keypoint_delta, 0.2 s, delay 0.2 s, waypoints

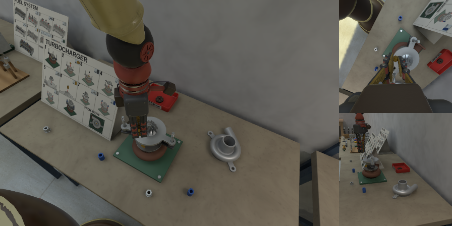R -53 445 288, 1 100 0, -19 0 98, 13. Base. Camera 672, 7 78 63, 100 -9 0

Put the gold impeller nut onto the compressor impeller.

R518483533499500515497500488 B501499500
